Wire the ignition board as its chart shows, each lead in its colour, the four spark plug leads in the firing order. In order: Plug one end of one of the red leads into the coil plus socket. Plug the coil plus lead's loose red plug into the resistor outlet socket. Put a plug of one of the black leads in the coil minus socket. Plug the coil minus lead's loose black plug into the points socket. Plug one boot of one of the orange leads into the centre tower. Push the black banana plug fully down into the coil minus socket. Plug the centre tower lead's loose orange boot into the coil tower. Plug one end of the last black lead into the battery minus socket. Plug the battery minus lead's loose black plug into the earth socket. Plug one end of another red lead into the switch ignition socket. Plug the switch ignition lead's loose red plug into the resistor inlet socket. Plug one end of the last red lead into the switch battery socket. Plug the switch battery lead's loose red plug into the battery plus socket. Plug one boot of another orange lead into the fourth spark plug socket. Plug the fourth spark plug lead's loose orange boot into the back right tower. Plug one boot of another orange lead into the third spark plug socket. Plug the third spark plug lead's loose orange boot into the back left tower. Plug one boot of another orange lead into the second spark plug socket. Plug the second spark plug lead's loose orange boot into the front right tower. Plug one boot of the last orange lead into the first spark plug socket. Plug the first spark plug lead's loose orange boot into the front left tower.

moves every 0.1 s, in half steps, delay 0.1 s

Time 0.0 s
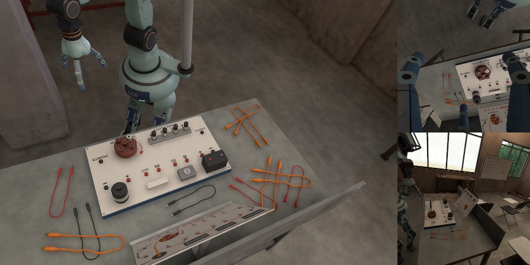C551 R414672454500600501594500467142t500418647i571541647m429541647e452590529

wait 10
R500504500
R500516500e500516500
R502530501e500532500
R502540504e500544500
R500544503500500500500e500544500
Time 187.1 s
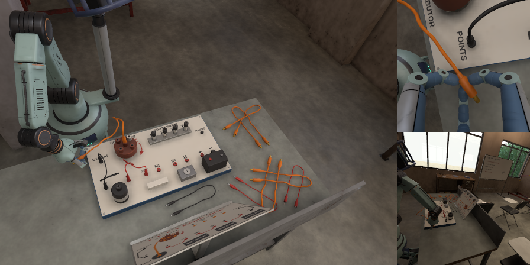C551 R408743403532591526475535410015t500484631i515508631m489506630e383630452

R542410471504524471500
R548398466506524465500
R555398464510520463500
R560406460516516459500m505500498
R568426453523510460500
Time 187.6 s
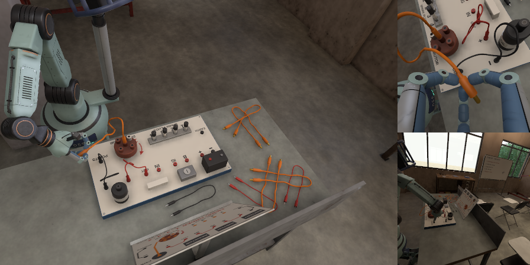C551 R421718395559578522469547418014t500484631i515508631m490506630e383629458

R579448444530502457500
R590480437536496455500
R595506434542492457500
R588532439543490460500
R580550447542490464500
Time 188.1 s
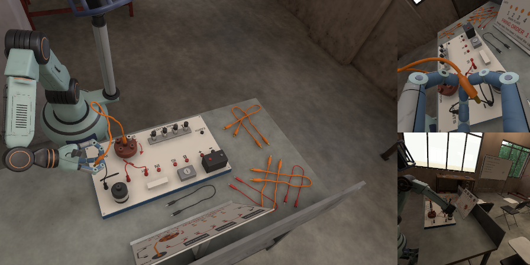C551 R444706380582541539491577437014t500484631i515508631m490506630e385638431

R559556462534494471500
R541554476527496480500i489491491m504501498
R521538488517498488500
R508522496t500507497i488493494m508495495
R501510498501502498500
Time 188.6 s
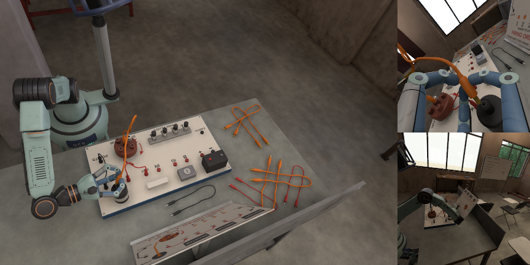C551 R458717371585509552514591461014t500484631i515508631m490506630e392658406

hold
hold
Rt500503500i496497499m502500500
Rt500502501i497499500
Rt500501504i500500504m500501505
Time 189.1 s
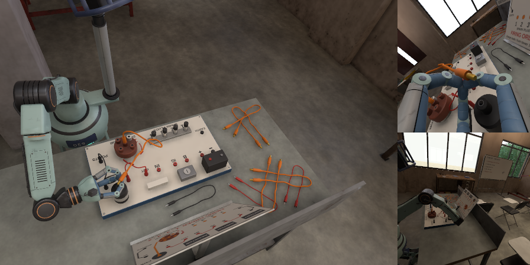C551 R458718371585508552514591462000t500490629i507504629m494502628e392659405

Rt500502503i499500503m501501504
Rt500503502i498499502m502500503
Rt500505500i496498500m504498501
Rt500506500i495497500m505497500
Rt500507499i494497499m506497499
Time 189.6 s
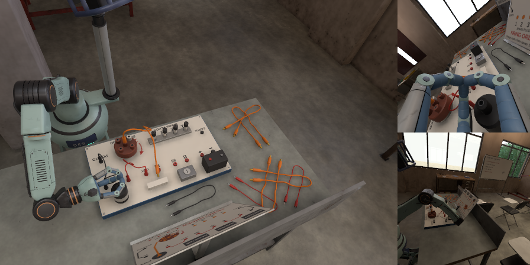C551 R458718371585508552514591462000t500491634i507504634m494503634e392659406

Rt500508498i493496498
Rt500506495i493496494m507496494
Rt500510492i488493490m512492490
Rt500513489i484490485m516490485
Rt500514490i484490486m516490486
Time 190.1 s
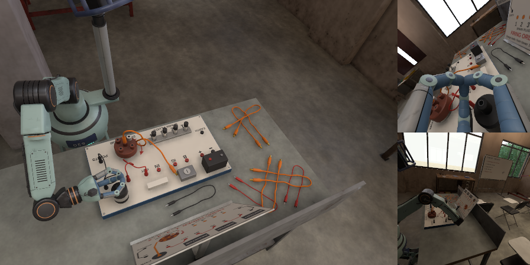C551 R458718371585508552514591462000t500493635i507504636m495504635e392659406

hold
Rt500513490
hold
hold
hold
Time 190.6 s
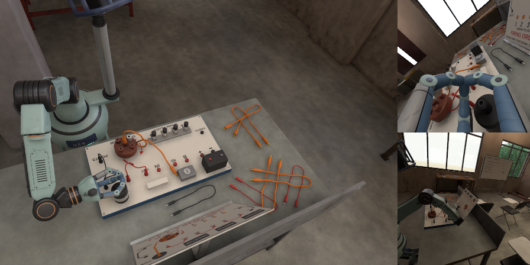C551 R458718371585508552514591462000t500494635i507504635m496503635e392659406

hold
hold
hold
hold
hold
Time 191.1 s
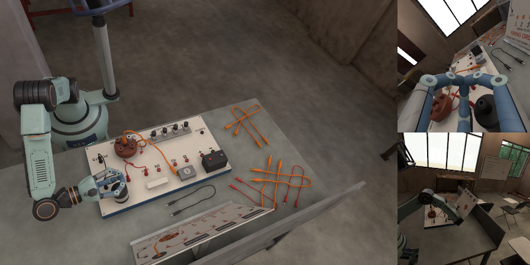C551 R458718371585508552514591462000t500494635i507504635m496503635e392659406

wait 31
R504494501494496501500t500511491i486491488m513491488
R511488506484490501500t500506494i492495492m507495493
R520480510473484502500t500492497i505503496m493503497
R528472513463478502500t500498497i501500497m497501498
R537466518455470504500t500487499i511506499m488507499
